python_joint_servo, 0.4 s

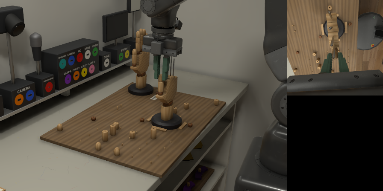R joints 5 24 97 0 59 -92, 465 -102 201, 0 0 -100, -100 6 0, 16. Torso joints 480. Base. Camera 55 940 585, 38 -85 -38, -91 -42 3
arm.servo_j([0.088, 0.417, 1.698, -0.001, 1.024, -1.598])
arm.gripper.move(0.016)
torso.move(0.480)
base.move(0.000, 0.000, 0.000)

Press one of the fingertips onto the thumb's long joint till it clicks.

arm.servo_j([0.086, 0.421, 1.701, 0.000, 1.017, -1.597])
arm.gripper.move(0.000)
